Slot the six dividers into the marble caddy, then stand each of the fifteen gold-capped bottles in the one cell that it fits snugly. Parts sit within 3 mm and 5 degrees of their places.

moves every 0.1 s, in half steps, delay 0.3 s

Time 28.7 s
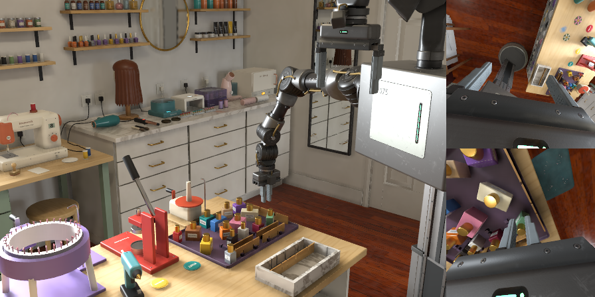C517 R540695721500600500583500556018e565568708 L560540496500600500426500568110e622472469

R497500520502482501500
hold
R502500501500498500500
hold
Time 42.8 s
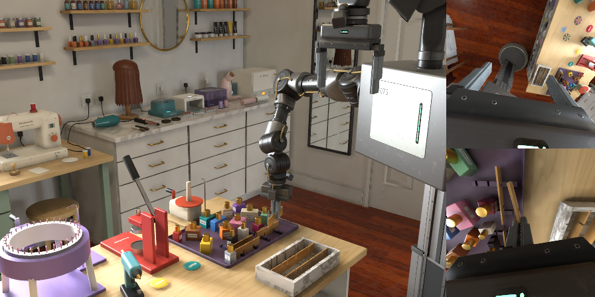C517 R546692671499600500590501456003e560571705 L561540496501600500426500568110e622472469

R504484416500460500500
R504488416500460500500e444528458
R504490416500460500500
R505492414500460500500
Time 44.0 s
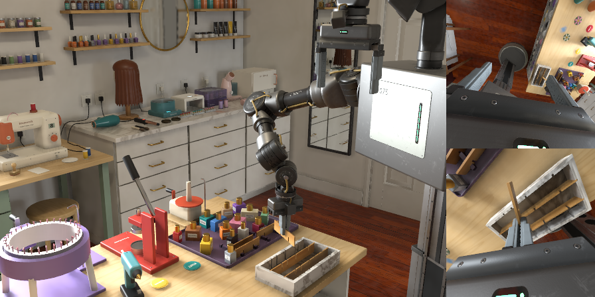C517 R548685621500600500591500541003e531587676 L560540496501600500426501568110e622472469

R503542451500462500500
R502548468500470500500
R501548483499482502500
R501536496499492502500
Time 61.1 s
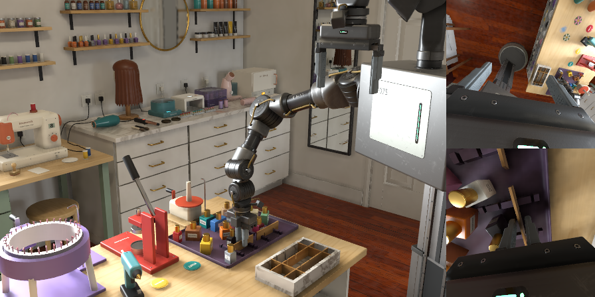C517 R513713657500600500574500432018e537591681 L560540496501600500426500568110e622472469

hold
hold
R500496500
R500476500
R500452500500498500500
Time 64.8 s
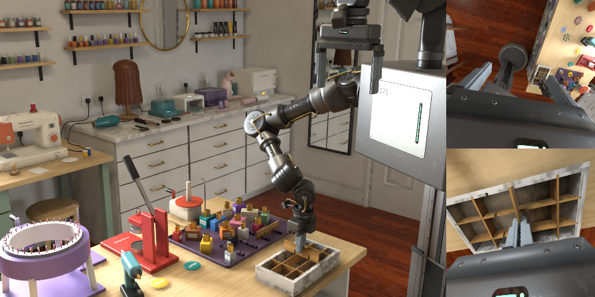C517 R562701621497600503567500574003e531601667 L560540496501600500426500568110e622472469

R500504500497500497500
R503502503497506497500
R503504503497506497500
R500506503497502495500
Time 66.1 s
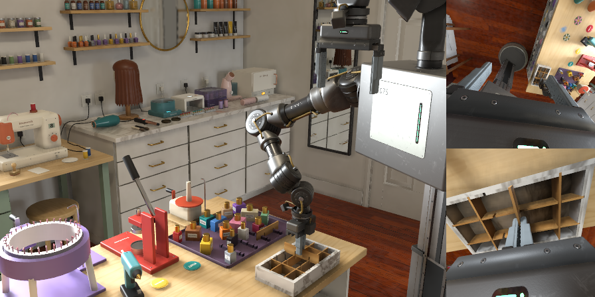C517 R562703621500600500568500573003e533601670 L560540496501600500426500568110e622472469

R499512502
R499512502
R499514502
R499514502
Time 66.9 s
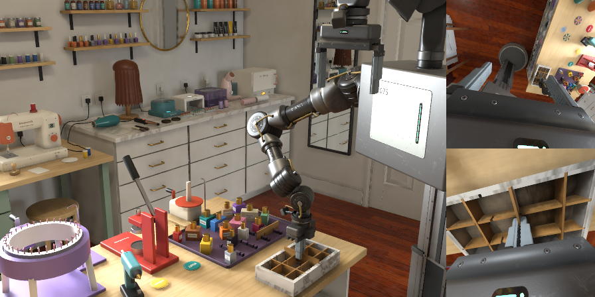C517 R562707621500600500567500574003e534603670 L561540496501600500426500568110e622472469

R499512502
R499510502
hold
hold
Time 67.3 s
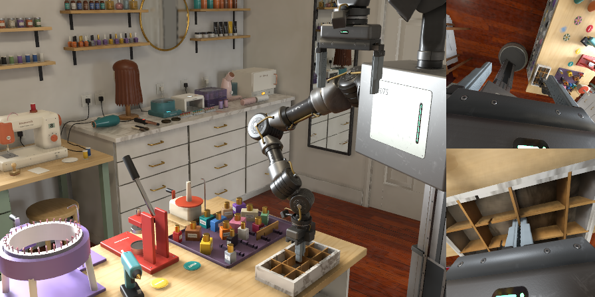C517 R562709621500600500567500574003e535604669 L561540496500600500426500568110e622472469

R499500502500500500510
hold
hold
hold
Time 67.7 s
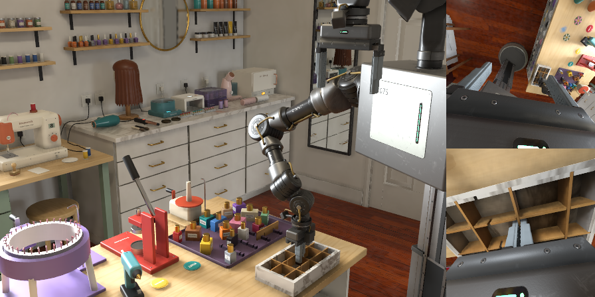C517 R562710621500600500567500574003e535605669 L561540496500600500426500568110e622472469

hold
R501482498
R501460498500498500500
R497444503500492500500e485466509
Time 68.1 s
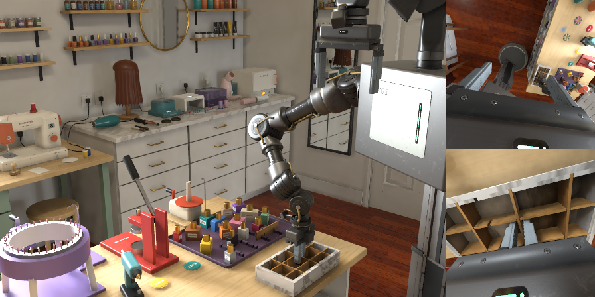C517 R562710621501600500567500574013e535605669 L560540496501600500426500568110e622472469

R497438510500484500500e484458513
R492444529500468500500e498452534
R486456556500454500505e518444561
R479472583500442500500
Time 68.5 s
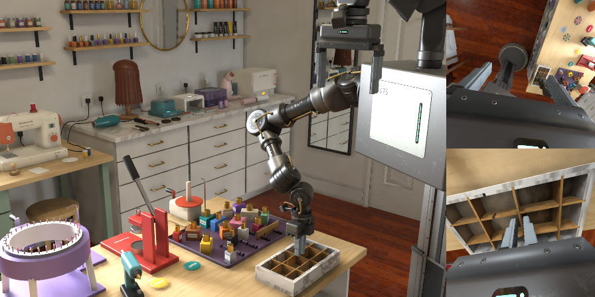C517 R561702622500600500565500576013e533601671 L560540496501600500426500568110e622472469

R474484602500436500500
R470494614500434500500
R468500616500434500500
R467504615500436500500
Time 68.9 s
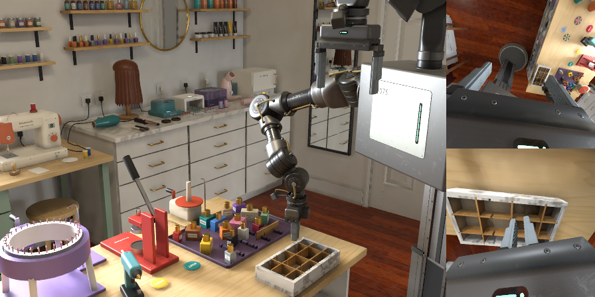C517 R558694634500600500536500593018e536590682 L560540496501600500426500568110e622472469

R468506613500438500500
R468506613500438500500
R467508615499436502500
R469508609499434502500
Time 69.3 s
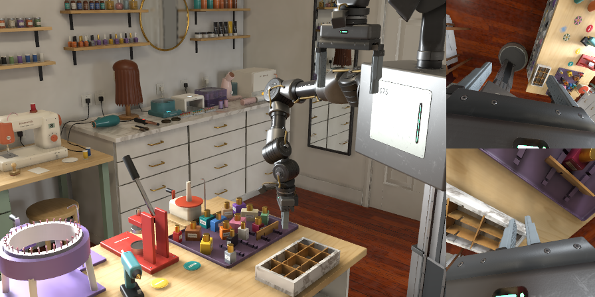C517 R552694658501600500491500600018e551577698 L561540496501600500426500568110e622472469

R471506603499432502500
R479504578502440501500
R487502548502454501500
R495500519500472500500
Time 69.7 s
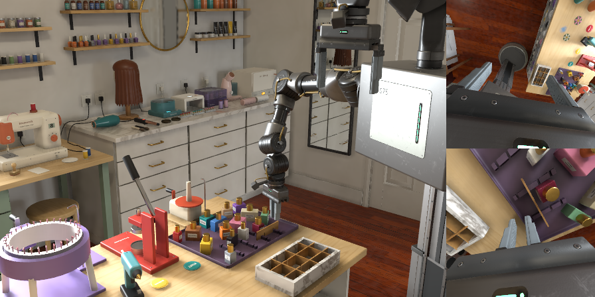C517 R545696680501600500448501586018e560571705 L561540496501600500426500568110e622472469

R498498506500488500500
hold
R500500500
hold
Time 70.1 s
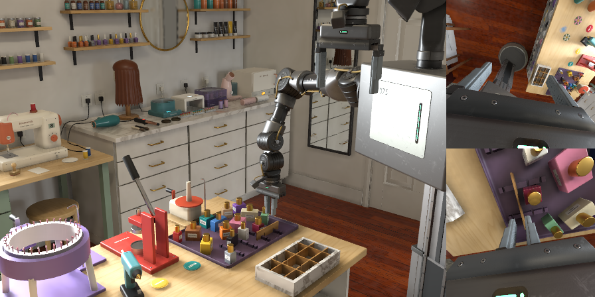C517 R543696689500600500426500567018e562569706 L560540496501600500426500568110e622472469

R500508500
R498528499
R500550497
R498564499
R500564500
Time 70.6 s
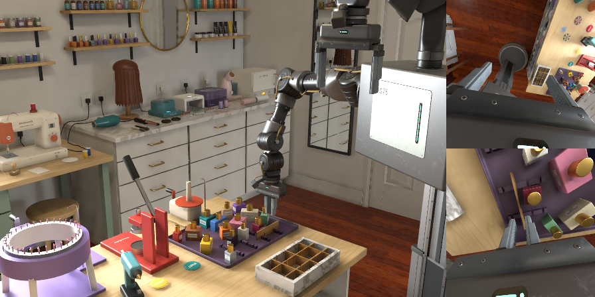C517 R543696689500600500426500567018e562569706 L560540496501600500426500568110e622472469

R500552500
R500536500
R500520500
R503508500502500501482
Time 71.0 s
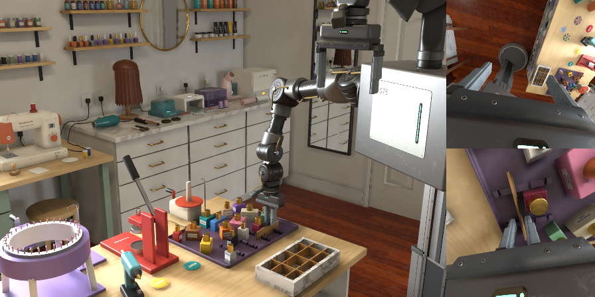C517 R542708689500600500426500567018e555578701 L560540496501600500426500568110e622472469

R501502498
hold
hold
R500500500
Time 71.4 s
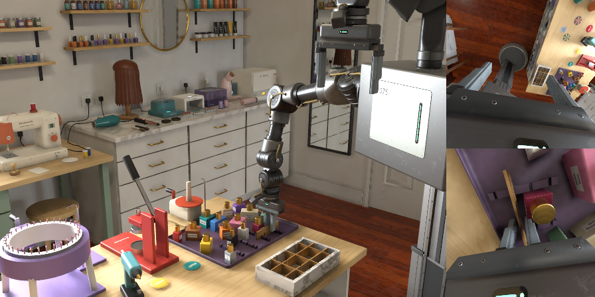C517 R543713689500600500426500567018e554583699 L560540496501600500426500568110e622472469

hold
R500492500
R500472500
R501446498500502500500
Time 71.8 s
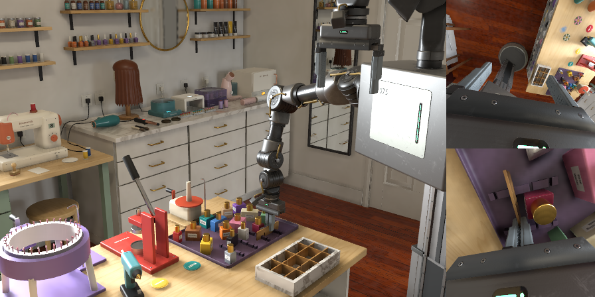C517 R543714689500600500426500567003e554583699 L560540496501600500426500568110e622472469

R503420497500508500500
R504408485498518499500
R507412462498532499500
R512426438500544500500
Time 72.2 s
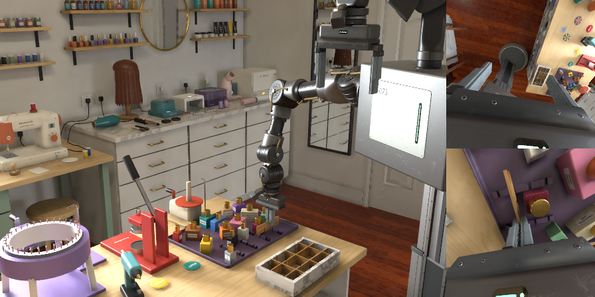C517 R543706689500600501427499568003e556578701 L560540496501600500426501568110e622472469

R515442412500552500500
R517456396500556497500
R519466387500558497500
R520474385500556500500
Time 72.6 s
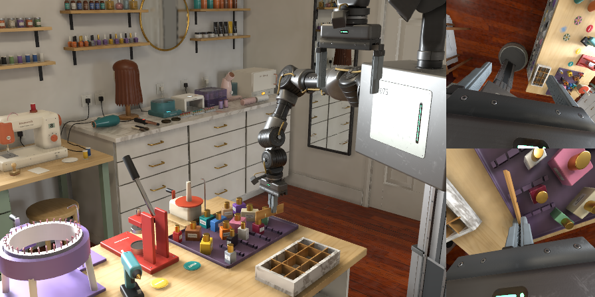C517 R544689680499600500445499584003e563567707 L561540496500600500426500568110e622472469

R522480384500554500500e433536456
R522486384500552500500e418544442
R518490381500552500500e406552422
R521496381501554498500e400562404
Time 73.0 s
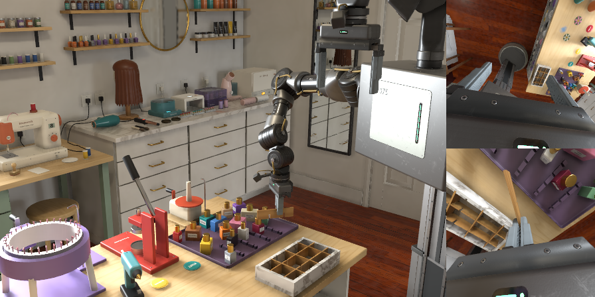C517 R548683657500600500482500598003e558570704 L560540496501600500426501568110e622472469

R521502381501556498500e396564380
R520512385500558500500e404562367
R519526390500560500500e421562362
R518540407500556500500e448560376
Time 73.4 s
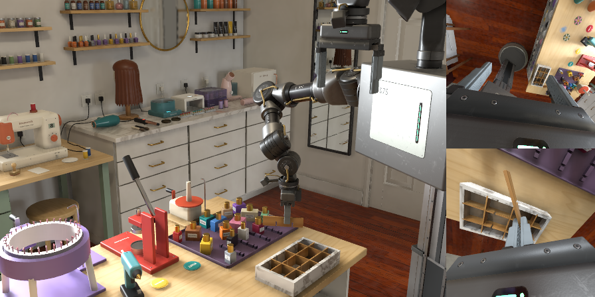C517 R553681633500600500519500598003e540580689 L560540496501600500426501568110e622472469

R514558432500548500500
R509566456500538500500
R505560481498524499500
R502546494
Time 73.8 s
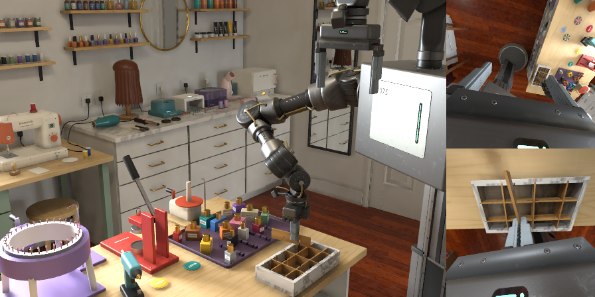C517 R556687612500600500556500583003e524593663 L560540496501600500426500568110e622472469

R500524500499504502500
R500508500
hold
hold
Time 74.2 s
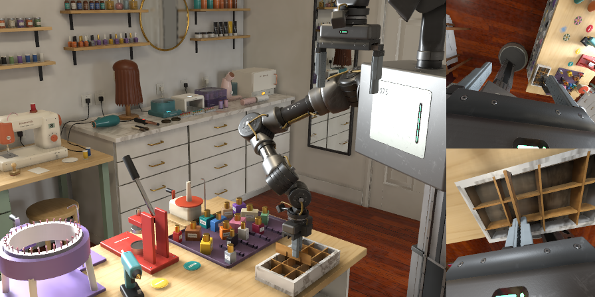C517 R557699608501600500567500574003e526602657 L560540496501600500426500568110e622472469

R499504502503500503500
R499508502506500505500
R500510500506502505500
R500506500503504503500
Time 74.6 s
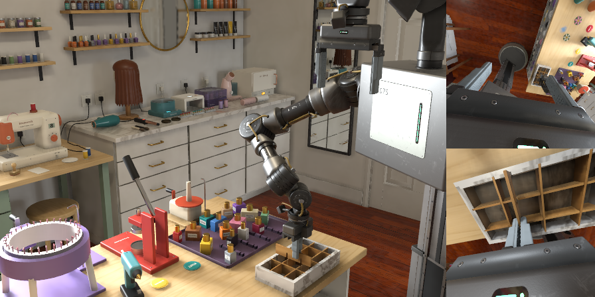C517 R557699608500600500568500574003e526603657 L560540496501600500426500568110e622472469

R500506500502498501500
R502504501500492500500
R504504498500496500500
R504504498
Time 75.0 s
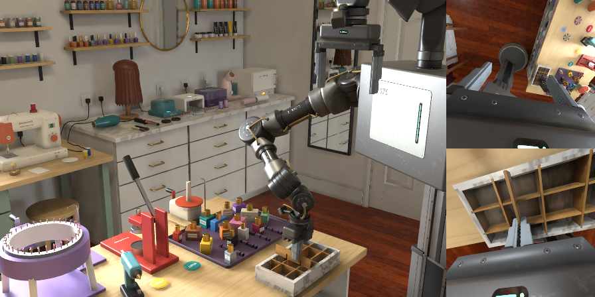C517 R557701608497600503569500573003e526605653 L560540496501600500426500568110e622472469

R503506497498500499500
R500504497497498497500
R501502498497502497500
R503502503497506497500
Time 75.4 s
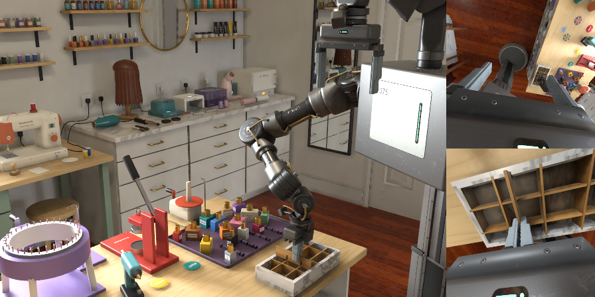C517 R557702608497600503567500574003e526605653 L560540496501600500426500568110e622472469

R502504501497506495500
R500504500497500495500
hold
R500500500
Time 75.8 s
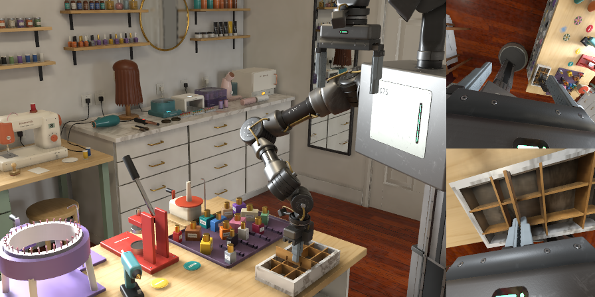C517 R557702608498600502568500573003e527605655 L560540496501600500426500568110e622472469

R500500500
hold
hold
R500510500
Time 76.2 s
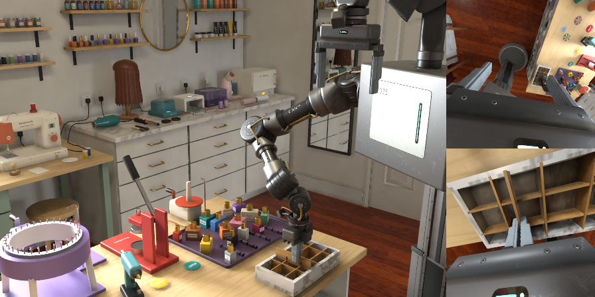C517 R557703608500600500568500574003e528605657 L560540496501600500426500568110e622472469

R499520502
R500526500
R500528500
R500526500
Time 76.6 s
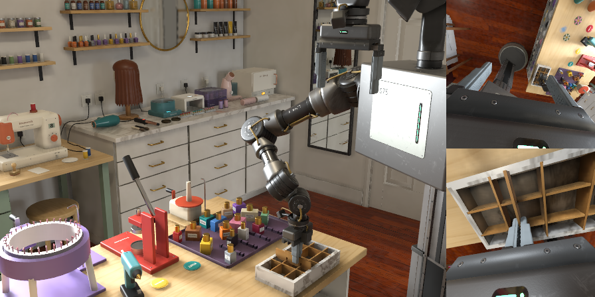C517 R557704608500600501568500573003e528605657 L560540496501600500426500568110e622472469

R500520500
R500512500
hold
hold
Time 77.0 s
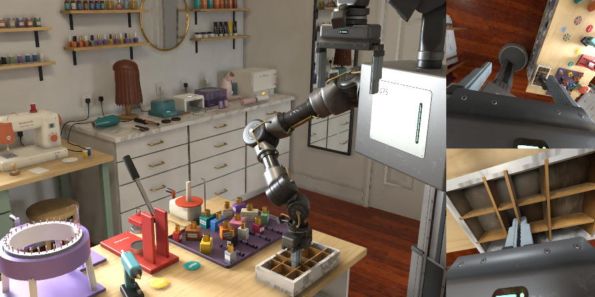C517 R557709608500600501568500574003e530608657 L560540496501600500426500568110e622472469

R500502500500500500510
hold
hold
hold
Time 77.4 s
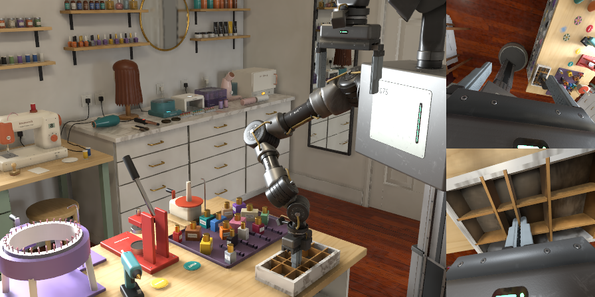C517 R557710608500600500568500574003e530609657 L561540496500600500426500568110e622472469

R500494500
R500476500e490486500
R500454500e483474502
R499438504e479464507
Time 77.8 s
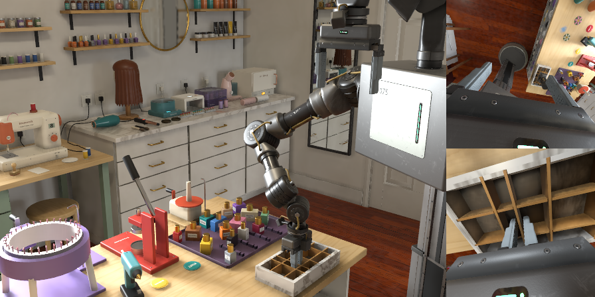C517 R557711608501600500568499574013e530609657 L560540496501600500426500568110e622472469

R493432512e480458512
R482438529500500500500e488450534
R471450549500500500518
R457468573
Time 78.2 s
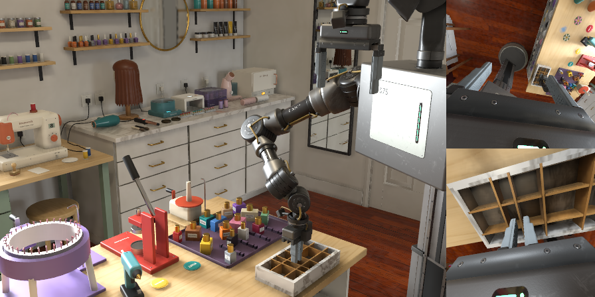C517 R557701609500600500568500574013e528604658 L560540496501600500426500568110e622472469

R449480590
R442492597
R441500599
R441506599
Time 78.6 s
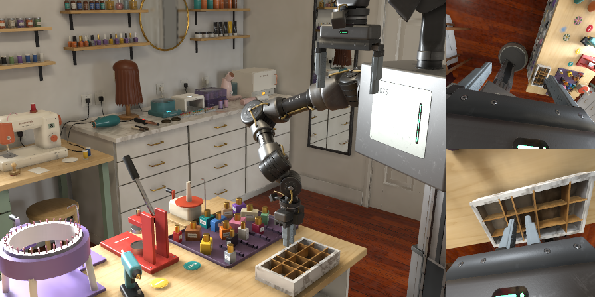C517 R550692620500600500568500574026e528593669 L560540496501600500426500568110e622472469

R442508597
R439510598e535464543
R439510598
R441512596
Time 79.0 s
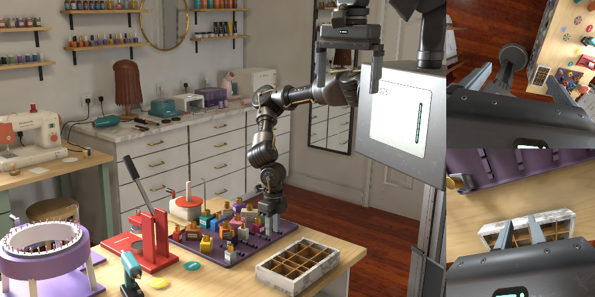C517 R538692640501600500568500574031e539583687 L560540496501600500426500568110e622472469

R444512596
R446512593
R448508587
R460504565
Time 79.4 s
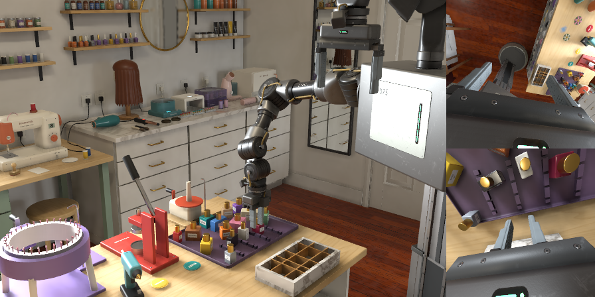C517 R526694660501600500568500574031e545577695 L560540496501600500426500568110e622472469

R471502546
R484502523
hold
hold
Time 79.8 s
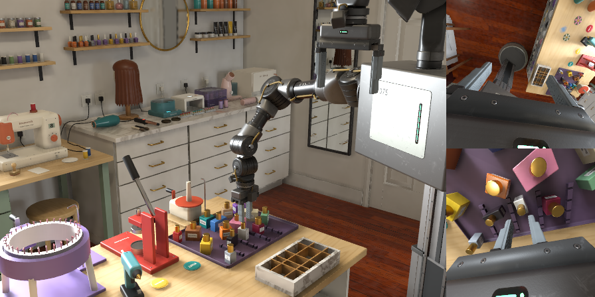C517 R516696676501600499568500574031e547576696 L560540496501600500426500568110e622472469

hold
hold
R503518500
R504538501
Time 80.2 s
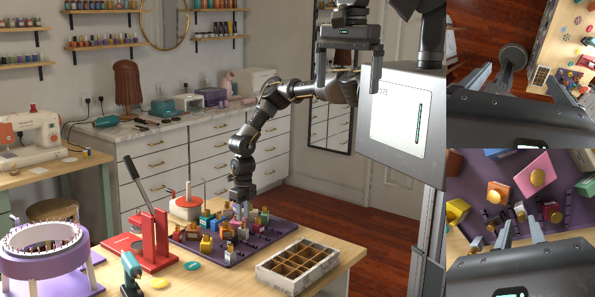C517 R515696678500600500568500574031e547577696 L560540496501600500426500568110e622472469

R504544501
R500536500
R498524499
R501514498
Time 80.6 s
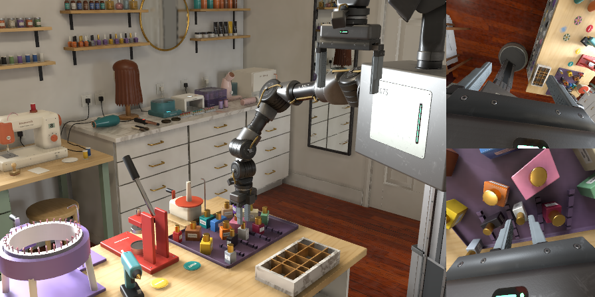C517 R516701678500600500568500574031e546579695 L561540496501600500426500568110e622472469

Re494498495
hold
hold
R502500501502500501469
